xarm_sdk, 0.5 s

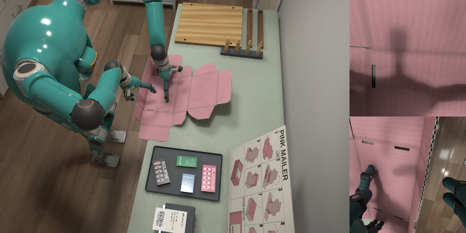R 397 -59 71, 32 22 -92, -93 -15 -35, 99, tips 0 -59 145, 12 56 148, -12 58 146. L 507 63 -2, 18 2 -98, 2 -100 -2, 126, tips 0 102 125, 12 -102 129, -12 -103 128. Base. Camera 692 -752 1095, -11 50 -86, 99 16 -3
right.set_servo_cartesian([396.6, -59.4, 70.5, -159.3, 8.8, -77.7])
right.set_gripper_position(665)
right.move_thumb(0.0, -59.0, 145.5)
right.move_index(11.5, 55.9, 148.0)
right.move_middle(-11.5, 57.6, 146.3)
left.set_servo_cartesian([507.4, 62.5, -2.4, -178.9, -10.4, 1.2])
left.set_gripper_position(850)
left.move_thumb(0.0, 102.4, 125.2)
left.move_index(11.5, -101.6, 129.0)
left.move_middle(-11.5, -102.9, 128.0)
base.move(0.0, 0.0, 0.0)

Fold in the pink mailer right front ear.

right.set_servo_cartesian([374.0, -84.7, 61.4, -165.5, 17.0, -42.0])
right.set_gripper_position(675)
right.move_thumb(0.0, -59.4, 145.4)
right.move_index(11.5, 57.9, 146.8)
right.move_middle(-11.5, 58.0, 146.3)
left.set_servo_cartesian([505.4, 64.3, -12.9, -178.2, -10.1, 0.5])
left.move_thumb(0.0, 100.8, 126.7)
left.move_index(11.5, -101.7, 129.1)
left.move_middle(-11.5, -98.5, 131.5)
base.move(0.1, -0.2, 0.0)
